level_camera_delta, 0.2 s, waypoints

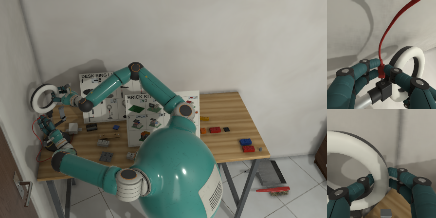R -522 1091 1329, -78 18 60, 61 -2 79, 18, tips 0 -18 145, 12 17 146, -12 16 146. L -592 1190 1231, -63 -59 51, 52 -81 -29, 6, tips 0 12 145, 12 -10 146, -12 -12 147. Base. Camera 1416, 2 67 75, 100 -3 0

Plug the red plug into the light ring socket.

R500504500500500499485t500524488i500479491m500482492 L500500500500500500494t500489495i500509497m500510496 B500500500
